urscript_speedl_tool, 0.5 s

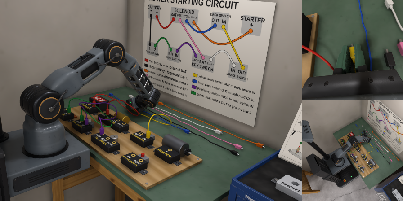R -83 576 1468, -56 48 67, 77 -1 64, 12. Base. Camera 1448, 2 35 94, 100 -4 0

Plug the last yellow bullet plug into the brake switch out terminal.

speedl(in_tool([0.104, 0.001, -0.060, 0.01, 0.00, 0.00]), a=5)
rq_move(255)
set_base([0.000, 0.000, 0.000])
